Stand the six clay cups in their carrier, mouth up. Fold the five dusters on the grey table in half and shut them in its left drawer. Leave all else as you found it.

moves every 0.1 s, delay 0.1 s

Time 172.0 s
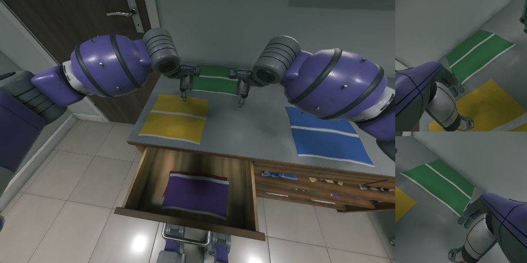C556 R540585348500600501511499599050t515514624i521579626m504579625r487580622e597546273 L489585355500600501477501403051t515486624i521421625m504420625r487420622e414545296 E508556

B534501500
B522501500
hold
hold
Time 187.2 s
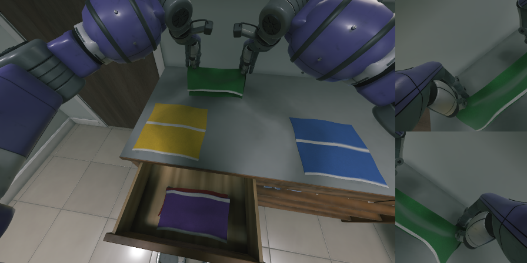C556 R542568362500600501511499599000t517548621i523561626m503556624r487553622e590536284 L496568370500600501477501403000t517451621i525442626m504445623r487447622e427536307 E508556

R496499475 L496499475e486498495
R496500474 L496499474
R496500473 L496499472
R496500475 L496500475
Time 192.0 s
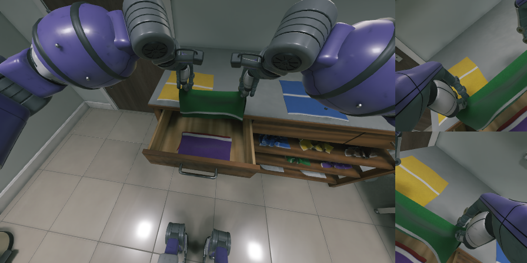C556 R536569332500600501511499599000t517548621i523561626m503556624r487553622e600540275 L490569339501600501477501403000t517451621i525442626m504445623r487447622e412538299 E508556

R495515477e504506494 L494515471e489504492
R495519476e503507494 L493518470
R495521477 L494521470
R495523479 L494523472
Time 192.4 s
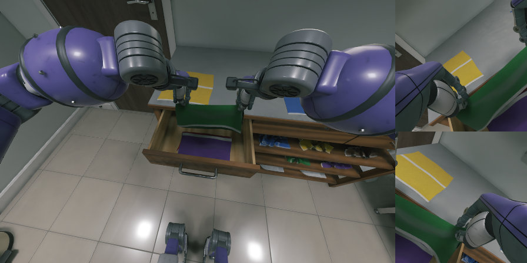C556 R534575323500600501511499599000t517548621i523561626m503556624r487553622e601543273 L488575327501600501477501403000t517451621i525442626m504445623r487447622e407541296 E508556

R496523481 L495523476
R497523483 L496523480
R498522487 L498522485
R498521489 L498522488
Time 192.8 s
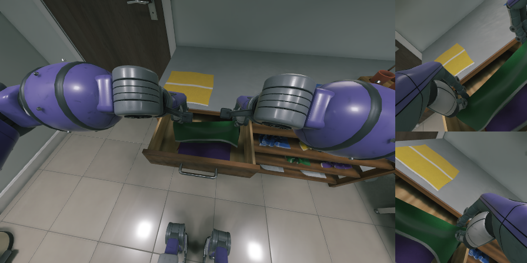C556 R532585314500600501511499599000t517548621i523561626m503556624r487553622e602549270 L486584317501600501477501403000t517451621i525442626m504445623r487447622e404546292 E508556

R498521490 L498522489
R498522490 L498522490
R499522492e501508494 L499522492e498508495
R500523493 L499523493
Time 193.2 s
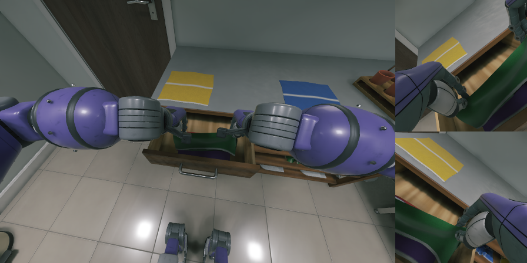C556 R531594310500600501511499599000t517548621i523561626m503556624r487553622e602554267 L485594312500600501477501403000t517451621i525442626m504445623r487447622e403551289 E508556

R500523495 L499523496
R499522496 L499522497
R499514498 L500514499
R500505500
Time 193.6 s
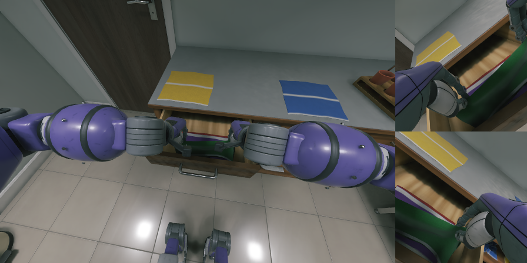C556 R531603308500600501511499599000t517548621i523561626m503556624r487553622e602558265 L485603310500600501477501403000t517451621i525442626m504445623r487447622e402555286 E508556

L500500500
hold
hold
hold
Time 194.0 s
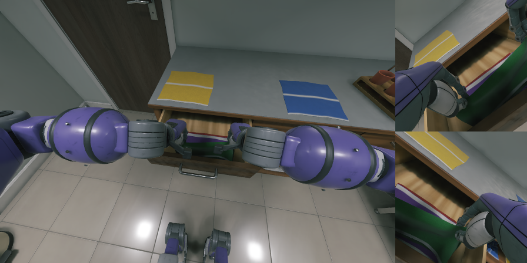C556 R531605308500600501511499599000t517548621i523561626m503556624r487553622e602559264 L485604310500600501477501403000t517451621i525442626m504445623r487447622e402556286 E508556

hold
R500501500 L500501500
R500508500 L500508500
R500515500 L500515500
R500516501 L500517501
